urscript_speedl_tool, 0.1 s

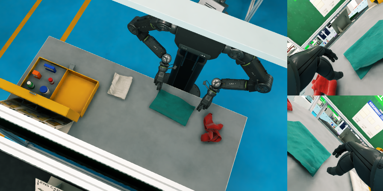R 219 1806 789, -12 93 -35, -27 -37 -89, 40, tips 12 13 105, 20 66 105, 5 66 105, -8 34 56, -18 33 50. L 495 1812 643, -21 92 -32, 52 38 76, 40, tips 12 -13 104, 20 -65 105, 6 -66 105, -8 -34 55, -18 -33 50. Base. Camera 1894, 6 93 37, 100 -6 0

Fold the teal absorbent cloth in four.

speedl(in_tool([0.045, 0.034, -0.026, 0.33, 0.13, -0.40]), a=5) # right
rq_move(128) # right
set_thumb([0.000, 0.000, 0.000]) # right
set_index([0.000, 0.000, 0.000]) # right
set_middle([0.000, 0.000, 0.000]) # right
set_ring([0.000, 0.000, 0.000]) # right
set_little([0.000, 0.000, 0.000]) # right
speedl(in_tool([0.005, -0.066, -0.025, -0.34, 0.12, 0.34]), a=5) # left
rq_move(129) # left
set_thumb([0.000, 0.000, 0.000]) # left
set_index([0.000, 0.000, 0.000]) # left
set_middle([0.000, 0.000, 0.000]) # left
set_ring([0.000, 0.000, 0.000]) # left
set_little([0.000, 0.000, 0.000]) # left
set_base([0.000, 0.000, 0.00])
